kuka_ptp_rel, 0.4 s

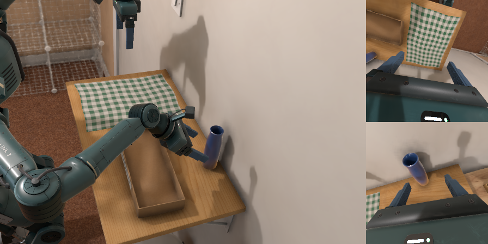R joints 85 70 -81 105 -125 57 -132, 592 -370 128, 76 -5 -65, -7 -100 1, 87. L joints 127 6 -104 65 -53 98 -123, 473 0 278, 0 0 -100, 0 100 0, 110. Torso joints 353. Base. Camera 219 -1007 879, 33 66 -67, 93 -35 11

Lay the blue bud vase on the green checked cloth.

R: PTP_REL {A1 -3.20, A2 -8.66, A3 -1.08, A4 -12.38, A5 0.02, A6 -7.30, A7 -4.97}
R: GRIP(78.6)
